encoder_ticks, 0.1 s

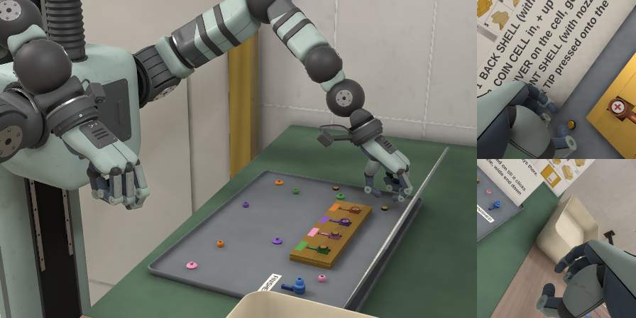R joints 162 59 50 116 74 -11 -38, 455 -307 175, 1 1 -100, 100 0 1, 10, tips 14 23 90, 14 56 92, 6 36 62, -8 34 55. L joints 130 25 35 90 35 -2 -26, 620 208 24, 0 0 -100, -100 1 0, 10, tips 14 -23 91, 14 -56 92, 5 -36 62, -8 -34 55. Torso joints 518. Base. Camera 1019 -879 549, -52 78 -36, 84 55 -1
3893,2725,2615,3368,2888,1922,1621,10,14,23,90,14,56,92,6,36,62,-8,34,55,3523,2334,2443,3070,2450,2020,1757,10,14,-23,91,14,-56,92,5,-36,62,-8,-34,55,518,0,0,2048

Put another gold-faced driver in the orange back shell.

3892,2724,2615,3368,2888,1922,1620,10,14,23,90,14,56,91,6,36,61,-8,34,55,3516,2334,2441,3069,2446,2025,1757,9,15,-24,90,14,-55,92,5,-36,63,-8,-34,55,517,0,0,2048
